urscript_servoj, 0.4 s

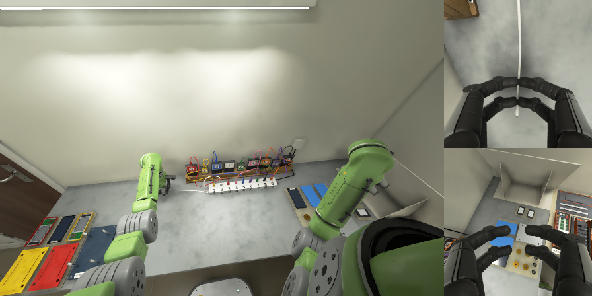R joints 45 -2 48 103 103 144 -130, 357 -589 325, 16 -62 -77, -97 -26 1, 20, tips 18 -18 130, 18 18 130, -18 18 130, -18 -18 130. L joints 5 28 20 44 36 -112 22, 614 247 25, 0 0 -100, -99 16 0, 0, tips 19 7 132, 18 -6 132, -18 -8 131, -18 7 131. Torso joints 803. Base. Camera 116 -13 804, 71 -11 -70, -15 -99 0
servoj([0.7893, -0.0397, 0.8313, 1.7911, 1.7994, 2.5047, -2.2764]) # right
rq_move(214) # right
set_thumb([0.018, -0.018, 0.130]) # right
set_index([0.018, 0.018, 0.130]) # right
set_middle([-0.018, 0.018, 0.130]) # right
set_ring([-0.018, -0.018, 0.130]) # right
servoj([0.0929, 0.4908, 0.3456, 0.7622, 0.6353, -1.9501, 0.3777]) # left
rq_move(255) # left
set_thumb([0.019, 0.007, 0.132]) # left
set_index([0.018, -0.006, 0.132]) # left
set_middle([-0.018, -0.008, 0.131]) # left
set_ring([-0.018, 0.007, 0.131]) # left
set_torso([0.803])
set_base([0.000, 0.000, 0.0000])

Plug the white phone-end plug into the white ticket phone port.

servoj([0.7917, -0.0410, 0.8350, 1.7912, 1.7989, 2.5080, -2.2803]) # right
rq_move(213) # right
servoj([0.0716, 0.1826, 0.6535, 1.0558, 0.7861, -2.2550, 0.6644]) # left
rq_move(254) # left
set_thumb([0.019, -0.004, 0.124]) # left
set_index([0.018, 0.010, 0.121]) # left
set_middle([-0.018, 0.006, 0.122]) # left
set_ring([-0.018, -0.007, 0.122]) # left
